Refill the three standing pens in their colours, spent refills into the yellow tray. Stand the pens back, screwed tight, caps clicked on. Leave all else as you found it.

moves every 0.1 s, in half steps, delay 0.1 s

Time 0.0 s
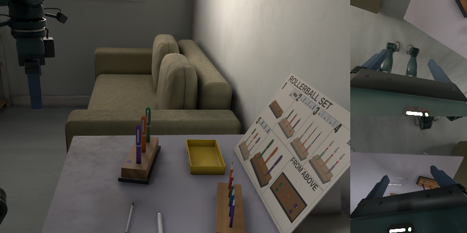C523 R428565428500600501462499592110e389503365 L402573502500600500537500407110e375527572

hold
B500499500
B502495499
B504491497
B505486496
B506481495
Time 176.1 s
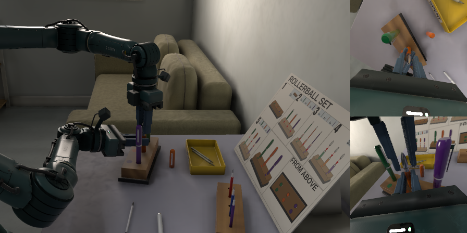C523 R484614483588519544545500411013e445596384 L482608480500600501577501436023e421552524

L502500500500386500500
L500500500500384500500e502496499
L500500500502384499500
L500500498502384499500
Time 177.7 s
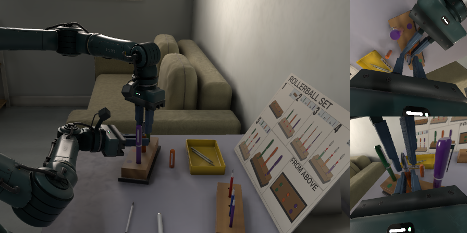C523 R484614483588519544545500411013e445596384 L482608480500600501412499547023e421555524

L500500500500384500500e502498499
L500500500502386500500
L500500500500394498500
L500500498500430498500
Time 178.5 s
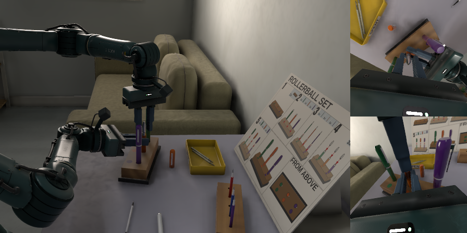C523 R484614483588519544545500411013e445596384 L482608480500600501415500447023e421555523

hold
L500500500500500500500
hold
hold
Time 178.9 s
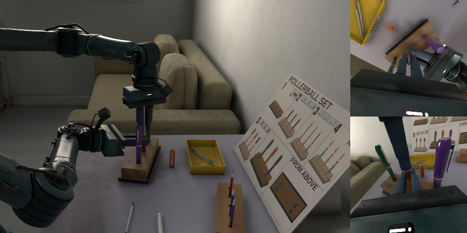C523 R484614483588519544545500411013e445596384 L482608480499600501415500447011e421556523

hold
L500500500500526500500
L500500500500570500500
L500500500500602500500
L500500500500612500500
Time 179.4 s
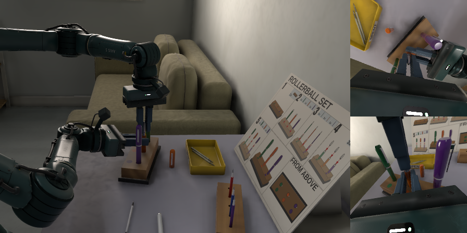C523 R484614483588519544545500411013e445596384 L482608480500600501403500477011e421555523

L500500500500614502500
L500500500500616502500
L500500500500616502500
L500500500500614502500
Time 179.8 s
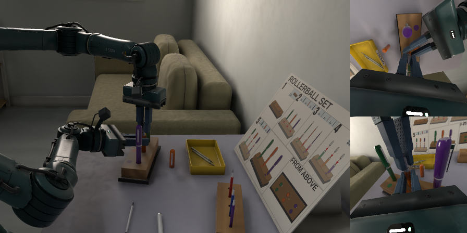C523 R484614483588519544545500411013e445596384 L482608480500600501418499557011e421554524

L500500500500614502500
L500500500500616502500
L500500500500616502500
L500500498500616500500
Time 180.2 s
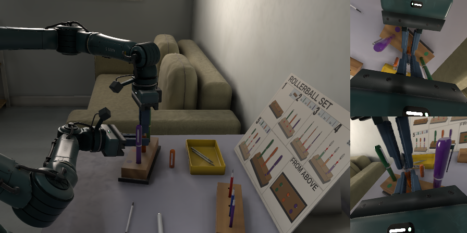C523 R484614483588519544545501411013e445596384 L482608480500600501487499599011e421553524

L500500498500614500500
L500500498500614502500
L500500498500616502500
L500500498500616502500
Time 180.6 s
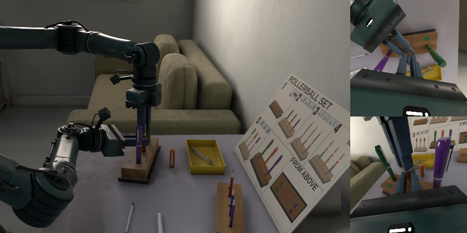C523 R484614483588519544545501411013e445596383 L482608480499600501565500576011e421553524

L500500498498616501500
L500500498498616501500
L500500498498616500500
L500500498500614500500
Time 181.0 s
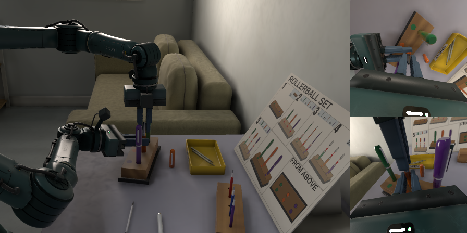C523 R484614483588519544545501411013e445596383 L482608480500600501600500503011e421552524

L500500498500614502500
L500500498500616502500
L500500498500616502500
L499500498500616502500
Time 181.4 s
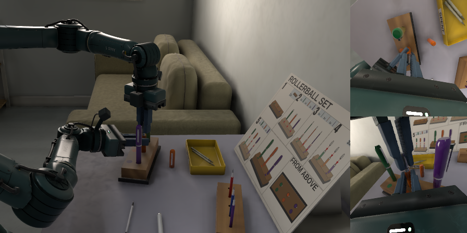C523 R484614483588519544545501411013e445596383 L482608480500600501569501428011e421552524

L498500500500614502500
L498500500500616502500
L500500500500590502500
L500500500500546502500
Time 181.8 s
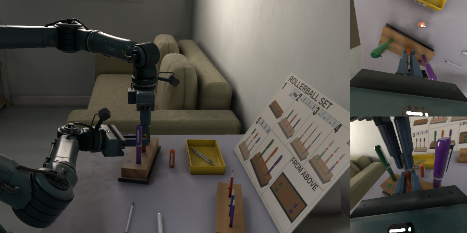C523 R484614483588519544545501411013e445596383 L482608480500600501494501400011e421552524

hold
hold
hold
L500500500500500500512
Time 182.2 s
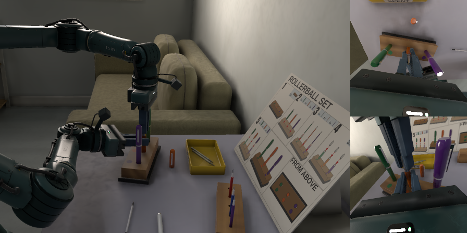C523 R484614483588519544545501411013e445596383 L482608480500600500483500402011e421552524

hold
hold
hold
L500500500502474500500
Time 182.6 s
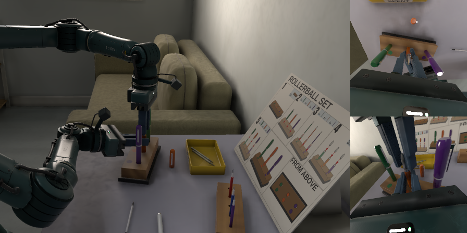C523 R484614483588519544545500411013e445596384 L482608480500600500483500402023e421552524

L500500500502430500500
L500500498500398500500
L500500498500386500500
L500500500500384498500
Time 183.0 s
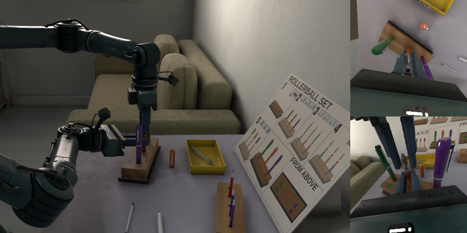C523 R484614483588519544545500411013e445596384 L482608480499600500545501411023e421552524

L500500500502386499500
L500500500500386500500
L500500500500384500500
L500500500500384498500e500494502
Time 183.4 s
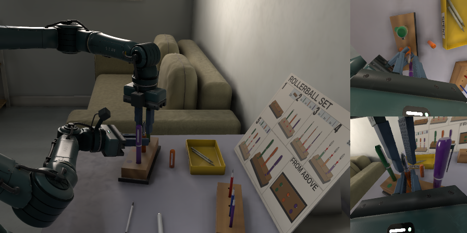C523 R484614483588519544545500411013e445596384 L482608480499600500596501473023e421553524

L500500500502386499500
L500500500500386500500
L500500500500384500500
L500500500500384500500
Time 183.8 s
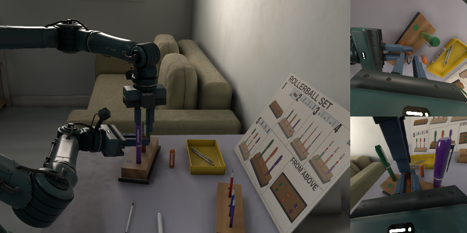C523 R484614483588519544545500411013e445596384 L482608480499600500584500554023e421552524

L500500498502386499500
L500500500502384499500
L500500500500384498500
L500500500500384500500
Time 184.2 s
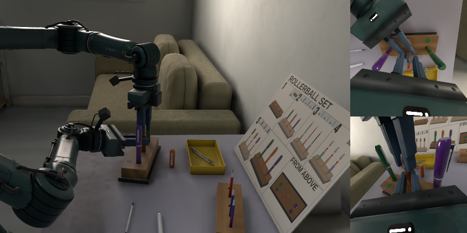C523 R484614483588519544545500411013e445596384 L482608480500600501517499599023e421553524

L500500500500386500500
L500500498500386500500
L500500500502384499500
L500500500502384500500
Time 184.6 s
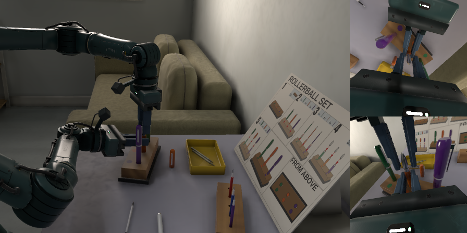C523 R484614483588519544545500411013e445596384 L482608480500600501438499578023e421554524

L500500500500386500500
L500500500500386498500
L500500500502384499500
L500500498500384500500
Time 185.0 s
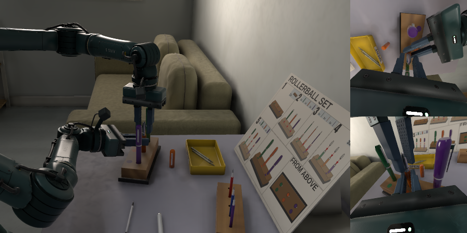C523 R484614483588519544545500411013e445596384 L482608480500600501400500507023e421555524

L500500498500384500500
L500500500500410500500
L500500500500454500500
hold
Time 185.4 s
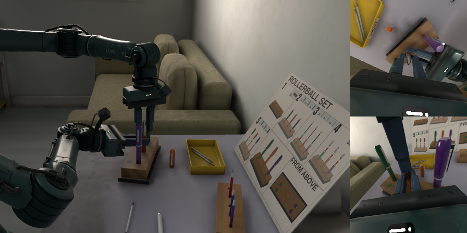C523 R484614483588519544545500411013e445596384 L482608480500600500415500447023e421556523

hold
L500500500500502500477
hold
hold
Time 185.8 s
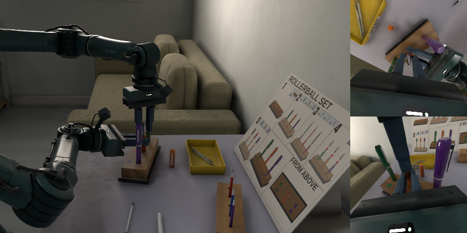C523 R484614483588519544545500411013e445596384 L482608480500600500415500447012e421556523

hold
hold
hold
L500500500500508500500
L500500500500546500500
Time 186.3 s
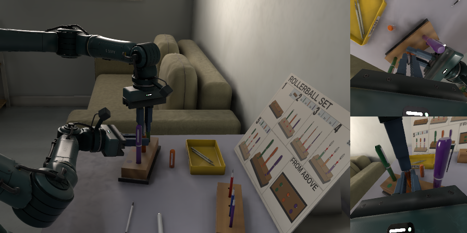C523 R484614483588519544545500411013e445596384 L482608480500600500415500448011e421556523

L500500500500588500500
L500500500500610500500
L500500500500614500500
L500500500500614502500
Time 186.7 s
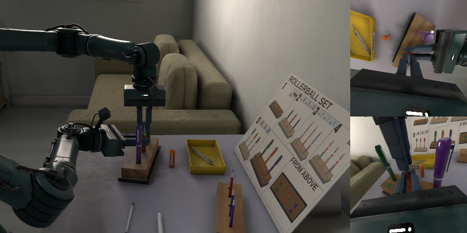C523 R484614483588519544545500411013e445596384 L482608480500600500400500508011e421555524

L500500500500614502500
L500500500500616500500
L500500500500616500500
L500500500500616502500
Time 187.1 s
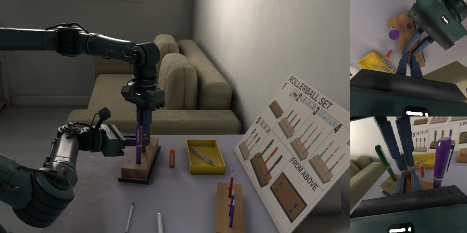C523 R484614483588519544545501411013e445596384 L482608480500600500439500579011e421554524

R500502498498500500500 L500500500500614502500
L500500500500614502500
L500500498500616500500
L500500498500616500500
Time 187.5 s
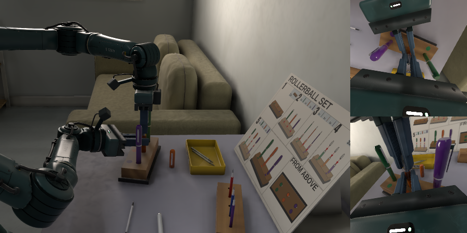C523 R484614483587519545545501411013e445596383 L482608480500600500518500598011e421554524

L500500498500616502500
L500500498500614502500
L500500498500614500500
R500502498 L500500498500616500500
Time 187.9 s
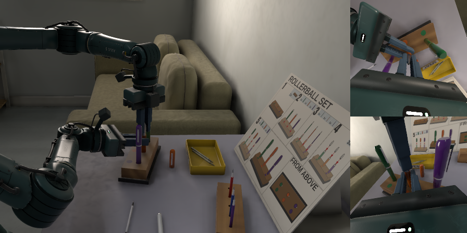C523 R484614483588519545545501411013e445597383 L482608480500600501585500553011e421553524

L500500498500616502500
L500500498500616502500
L500500498500616502500
L500500498500614502500
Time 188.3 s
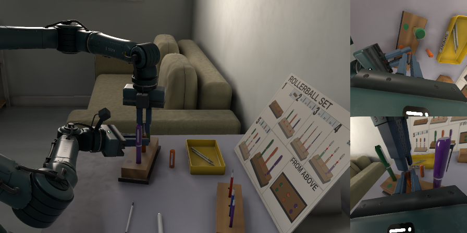C523 R484614483588519545545501411013e445597383 L482608480500600501596500472011e421552524

L500500498500614502500
L500500498500616502500
L500500500500616502500
L500500500500616502500
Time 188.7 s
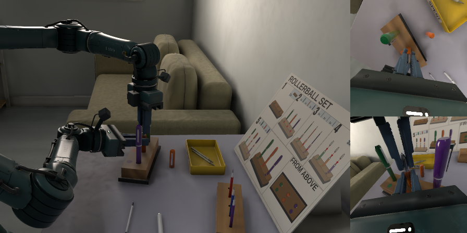C523 R484614483588519545545501411013e445597383 L482608480500600501543501410011e421552524

L500500500500608502500
L500500500500568502500
L500500500500526502500
hold
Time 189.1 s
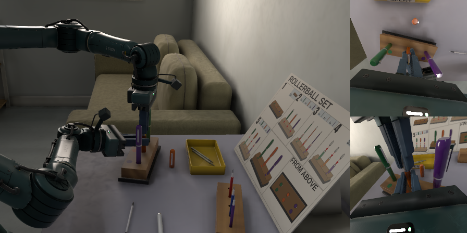C523 R484614483587519545545501411013e445596383 L482608480500600500483500401011e421552524

hold
L500500500500500500512
hold
hold
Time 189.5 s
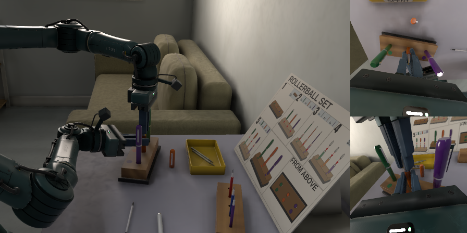C523 R484614483587519545545501411013e445596383 L482608480500600500482500402020e421552524

hold
L500500500502492500500
L500500500502454500500
L500500498500410500500
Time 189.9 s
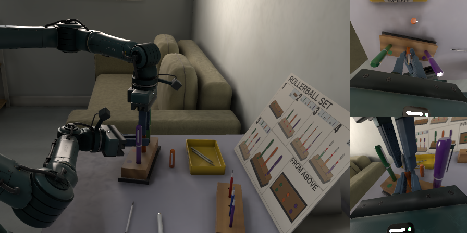C523 R484614483588519545545500411013e445596383 L482608480500600501488501401023e421552524

L500502498500390500500
L500502500500386498500
L500500500502384499500e500496500
L500498500500384500500
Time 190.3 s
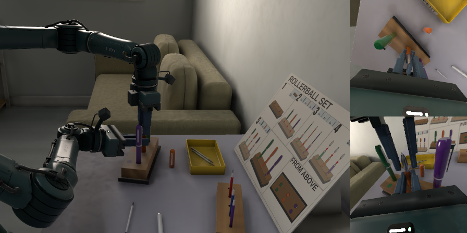C523 R484614483587519545545500411013e445596383 L482609480500600501562501422023e421552524

L500500500500386500500
L500502500500386500500
L500500500502384499500
L500500500502384499500
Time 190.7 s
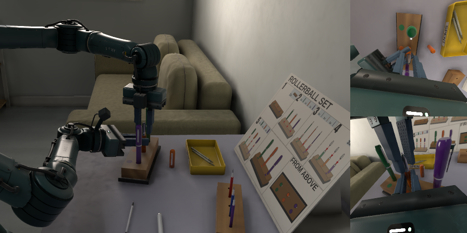C523 R484614483588519545545500411013e445596383 L482608480499600500600501493023e421553524

L500500500500384498500
L500500500500386500500
L500500500500386500500
L500500498500384500500
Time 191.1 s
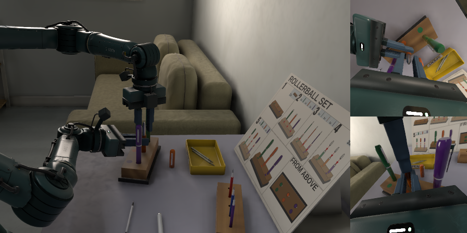C523 R484614483588519545545500411013e445596383 L482608480499600501572500570023e421554524

L500500500500384498500
L500500500502386499500e500494502
L500500500502386500500
L502500499500384500500
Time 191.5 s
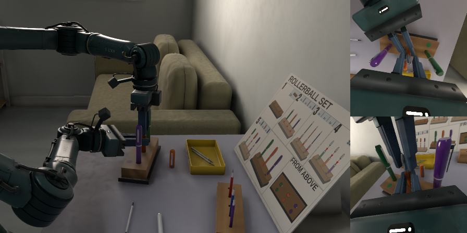C523 R484614483588519545545500411013e445597383 L482608480500600501496499600023e421553524

L502500500500384498500
L500500500502384499500
L500500500500386500500
L500500500500386500500
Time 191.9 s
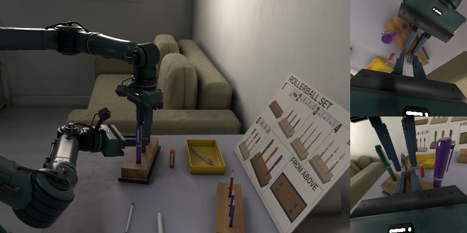C523 R484614483588519545545500411013e445597383 L482608480500600501423499564023e421554524

L500500500500384500500
L500500500502384500500
L500500500502386500500
L500500500500394498500
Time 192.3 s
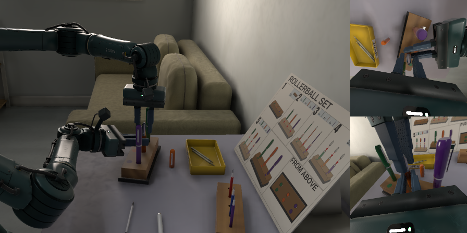C523 R484614483588519545545500411013e445597383 L482608480499600501401499485023e421555523

L500500500500432498500
L500502500500472500500
hold
L500500498
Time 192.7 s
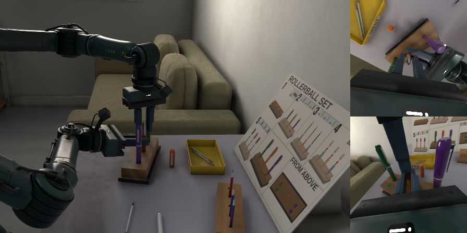C523 R484614483588519545545500411013e445597383 L482608480500600501415500447023e421556524

L500500498500502500477
hold
L500500500
hold
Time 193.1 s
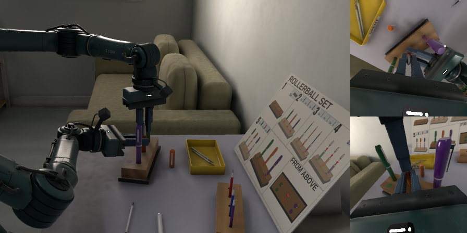C523 R484614483588519545545500411013e445597383 L482608480500600501415500447011e421556523

L500500500500506500500
L500500500500542500500
L500500500500580500500
L500500500500600502500
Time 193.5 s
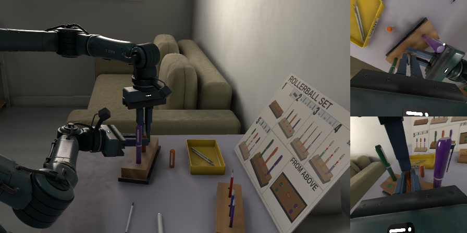C523 R484614483588519545545500411013e445597383 L482608480500600501406500466011e421555524

L500500500500604502500
L500500500500604502500
L500500500500604500500
L500500500500606502500
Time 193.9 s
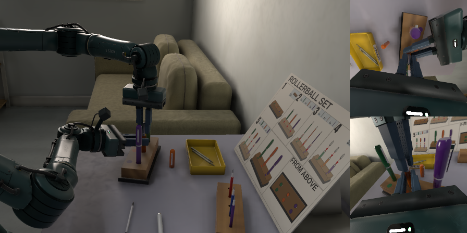C523 R484614483587519545545500411013e445597383 L482608480500600501408499539011e421555524

L500500500500604502500
L502500500500604502500
L502500500500604502500
L502500500500604502500
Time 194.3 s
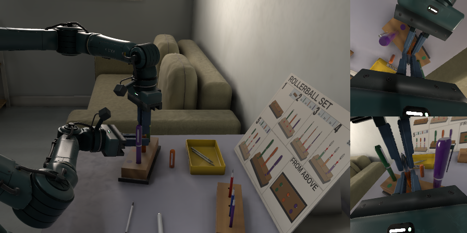C523 R484614483587519545545501411013e445597383 L482608480500600501460499592011e421554524

L500500500500604500500
L500500500500606500500
L500500498500606502500
L502500499500604502500
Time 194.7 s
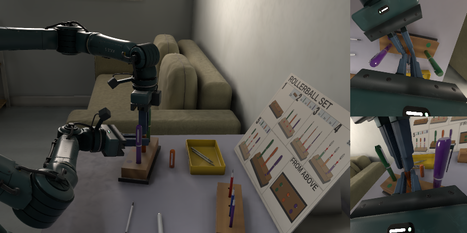C523 R484614483588519545545501411013e445597383 L482608480500600501535499594011e421553524

L500500498500604500500
L500500500500604500500
L500500500500606502500
L500500500500606502500
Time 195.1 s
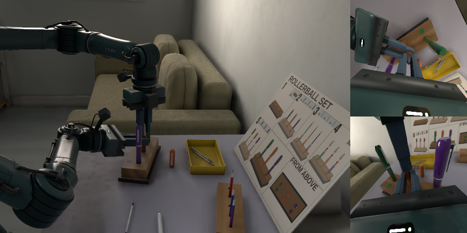C523 R484614483588519544545500411013e445597384 L482609480500600501589500545011e421553524

L500500500500598500500
L500500500498564500500
hold
hold
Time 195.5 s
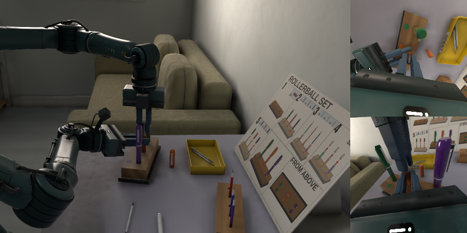C523 R484614483588519544545500411013e445597384 L482609480500600500600500490011e421553524

hold
L500500500502500500521
hold
hold
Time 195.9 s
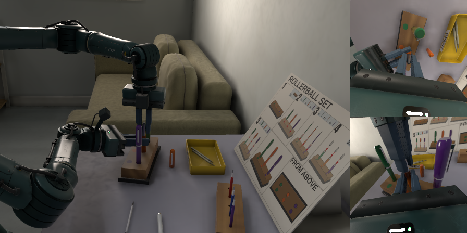C523 R484614483588519545545500411013e445597383 L482609480500600501599500490022e421553524

hold
hold
hold
R501502496498502501510 L500484498
L500456498
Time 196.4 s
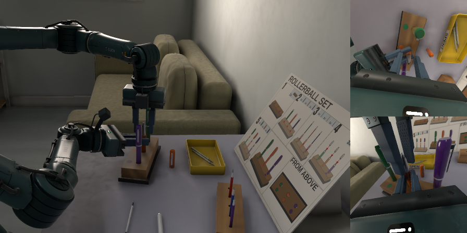C523 R484614483588519545545500411013e445597383 L482608480500600501599500490032e421552524

L519440496
L553448494
R500498502 L578474492
L587506490498500501500
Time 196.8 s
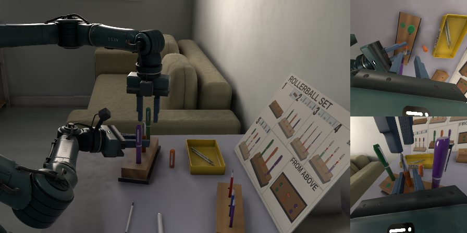C523 R484614482588520544545500410023e445597383 L489598479500600501599500490032e427547516

L578538492
L550576496
L525594500
L508584502
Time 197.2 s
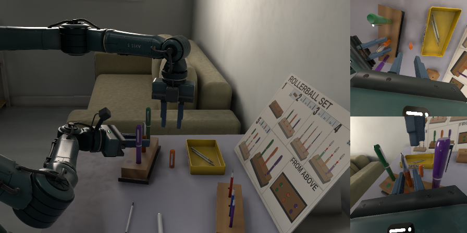C523 R484614482588520544545500410023e445597384 L503608477499600500599501490032e432553501

L502556500
L500528500
hold
hold
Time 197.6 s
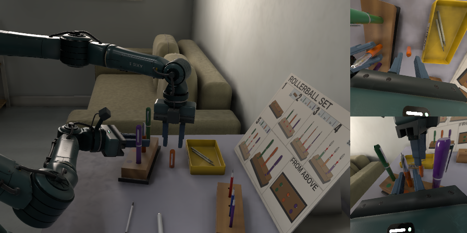C523 R484614482588520544545500410023e445597384 L503618478499600500599501490032e432556500

L500518500
L500534500
L500544500
L500544500
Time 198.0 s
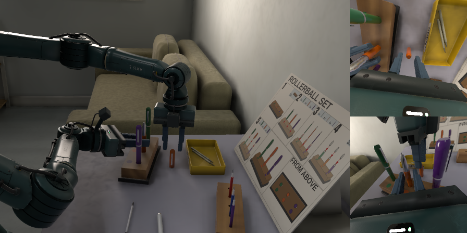C523 R484614482588520544545500410023e445597384 L503622478499600500599501490032e432559499

L498540500
L500530500
L500516502
L500506500
